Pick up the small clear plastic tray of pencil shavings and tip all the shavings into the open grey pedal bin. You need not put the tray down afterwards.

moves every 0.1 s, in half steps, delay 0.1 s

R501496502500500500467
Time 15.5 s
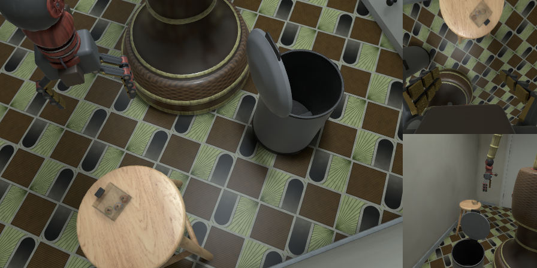C567 R438653334500600500403500477132e452490380

R500498500499498498500
R498502494496496495500
R493508486492490490500
R485514476487484483500
R479520467482480479500
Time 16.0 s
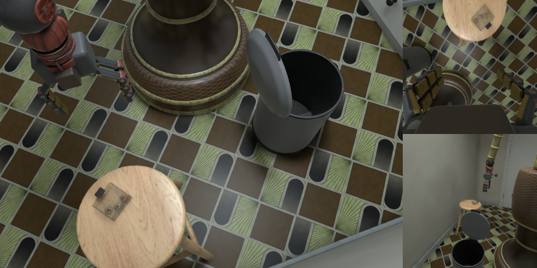C567 R437655332505600497404504472119e450491380

R475524462479478478500
R475526460476476477500
R471526457475476477500
R472530459473476478500
R472532459471476479500
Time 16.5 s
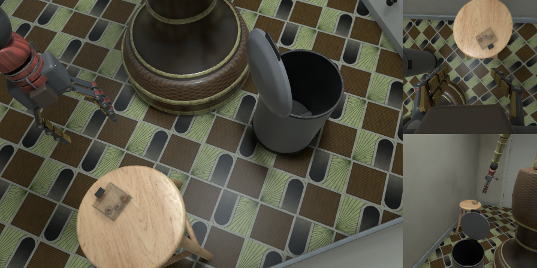C567 R430662321528594482414516451099e438505382

R475534460469478480500
R475536460470480481500
R479538461470480481500
R481540460468480482500
R485542461466482483500
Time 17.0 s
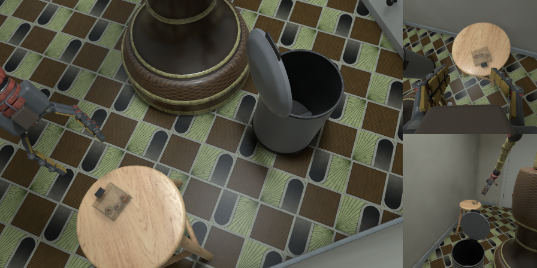C567 R424672310549581468429516431099e426528384

R489542459466482483500
R495542463467484485500
R500540466467486487500
R505532475472490489500
R506520483480494492500
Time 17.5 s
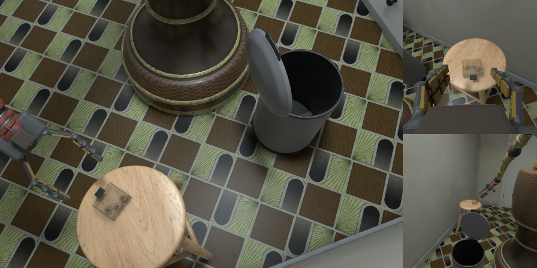C567 R422684300565562457443504418099e419558385

R505510492
R502502499496500500500
hold
R501496502
hold
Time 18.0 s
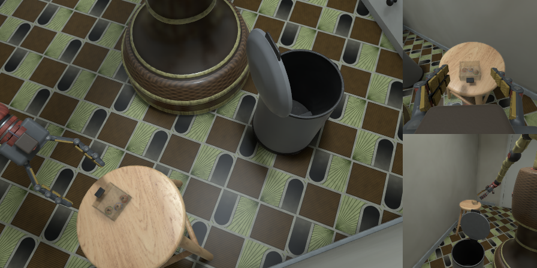C567 R423686299568557454444500417099e419568386

hold
hold
R503492503
hold
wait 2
R509508495
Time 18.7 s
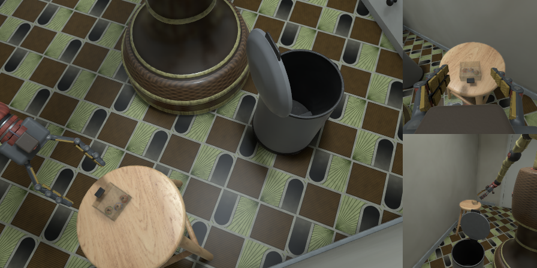C567 R423686299568557454444500417099e419567386

R521522488
R535540480
R540550475
R540550475
R535542479
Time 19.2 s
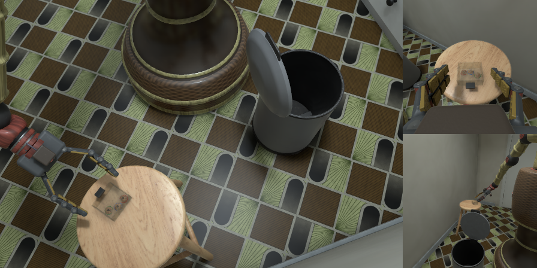C567 R431697293568557455445500417099e424580384

R524528485
R514516493
R506504498
hold
hold
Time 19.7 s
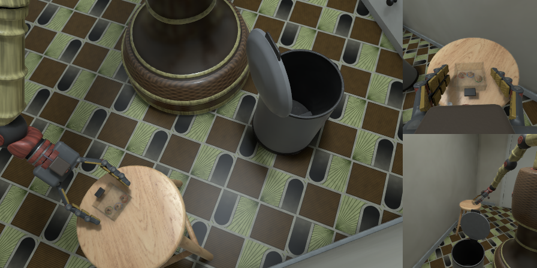C567 R434701291568557454444500417099e427585383

R501496504500500500470
hold
hold
hold
Re495492487
Re495494487
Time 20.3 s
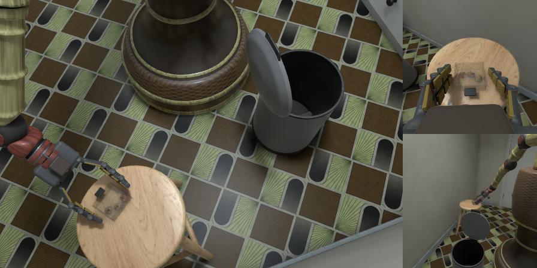C567 R434702291568557454444500417084e427585383

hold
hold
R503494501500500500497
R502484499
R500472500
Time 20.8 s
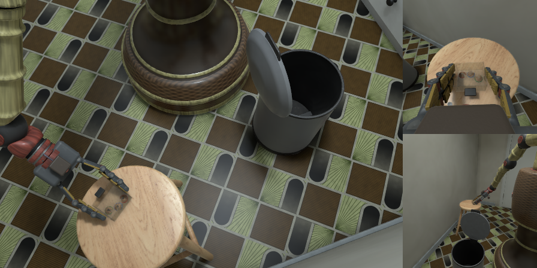C567 R435701291568557454444500417070e426584382

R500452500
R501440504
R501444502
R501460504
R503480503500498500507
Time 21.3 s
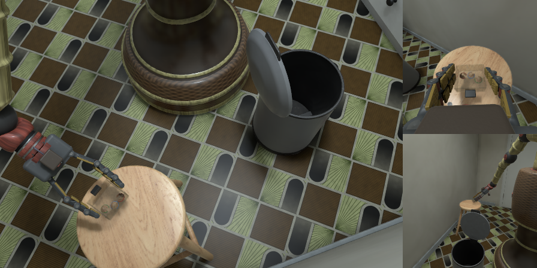C567 R434690291568558454444500417071e425570380

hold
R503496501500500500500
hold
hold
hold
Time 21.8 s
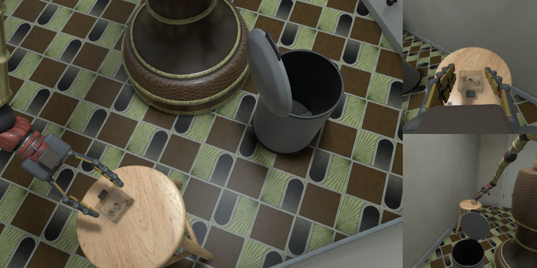C567 R435689291568558454444500417071e425569380

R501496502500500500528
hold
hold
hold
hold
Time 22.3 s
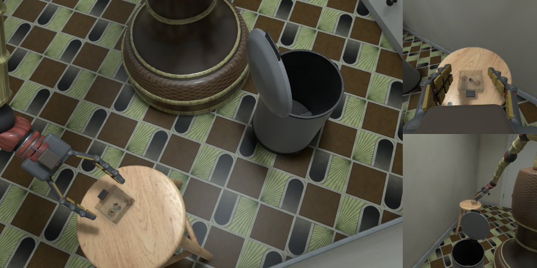C567 R434689291568558454444500417091e425569380

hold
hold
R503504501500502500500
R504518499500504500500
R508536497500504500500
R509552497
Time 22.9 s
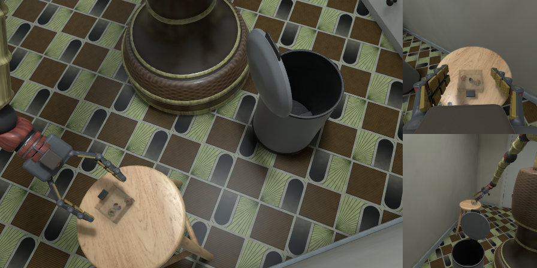C567 R435692291567558454443500418099e425573380

R509548495498502501500
R506532498
R502510499
hold
hold
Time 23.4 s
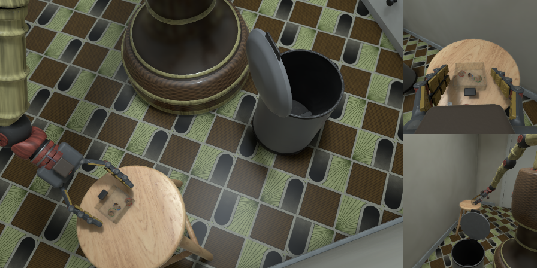C567 R436701290567557453442500418099e427583381

R501496502500502500470
hold
R501496502500500500500
hold
hold
